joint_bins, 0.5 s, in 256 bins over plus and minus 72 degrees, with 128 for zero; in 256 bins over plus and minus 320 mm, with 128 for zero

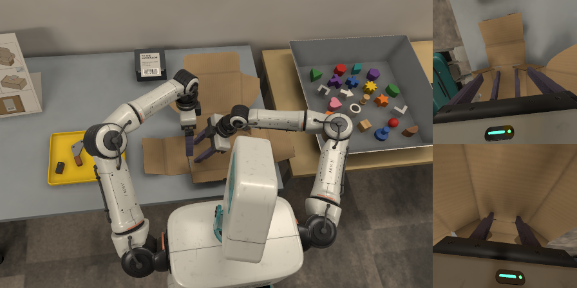R joints 103 27 -107 101 -68 49 155, 438 38 19, 0 51 -86, -100 -1 0, 63. L joints 128 13 -125 80 -40 83 140, 450 73 115, -17 -1 -99, 99 0 -17, 128. Torso joints 199. Base. Camera -153 149 1250, 44 -14 -89, -15 -99 8

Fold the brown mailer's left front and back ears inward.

128 128 128 128 128 128 128 128 137 134 126 156 120 107 142 218 128 128 128 128
